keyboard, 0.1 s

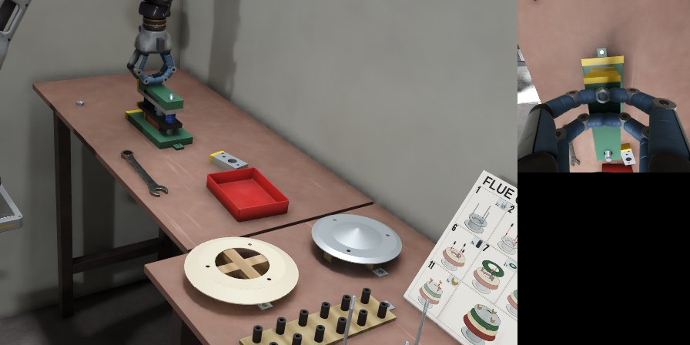R -217 670 1789, 0 100 -1, 86 1 51, 12, tips 18 -15 131, 18 13 131, -18 6 128, -18 -6 127. Camera 1650, 5 45 89, 99 -10 0

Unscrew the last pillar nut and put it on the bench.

> d3 w3 q12 x12
